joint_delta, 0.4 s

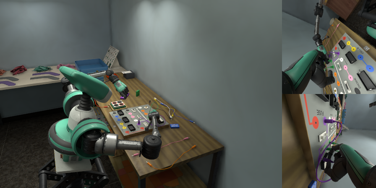R joints 95 26 -87 91 69 -29 -49, 630 96 859, 75 19 -64, -24 97 1, 0, tips 18 36 105, 22 57 108, 6 45 62, -10 44 56, -22 42 50. L joints 64 103 -29 124 130 -64 -68, 434 292 1001, 42 5 -91, -9 100 1, 13, tips 17 -27 106, 18 -67 108, 6 -44 75, -10 -40 66, -21 -39 60. Torso joints 148. Base. Camera -35 -1048 1667, 38 83 -41, 91 -41 0

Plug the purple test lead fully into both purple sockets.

R495518501530477495522499t501511495i498487491m500499500r499500499l501499501 L500499502501499499502500t500500500i500500500m500500500r500500500l500500500 B500500500
